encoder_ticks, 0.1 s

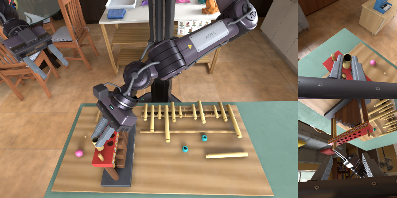R joints 97 54 -109 93 -31 29 67, 583 -120 369, 20 74 -64, -97 26 0, 64. L joints 47 30 -52 77 -35 -27 -119, 705 88 268, 66 -37 -65, -50 -87 -1, 18. Torso joints 909. Base. Camera 831 310 662, -59 -28 -76, -37 93 -5
3151,2666,805,3106,1695,2383,2810,64,2585,2394,1458,2919,1655,1743,698,18,909,0,0,2048

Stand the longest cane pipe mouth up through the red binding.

3151,2666,805,3106,1695,2383,2810,64,2574,2388,1443,2899,1687,1756,679,0,909,0,0,2048
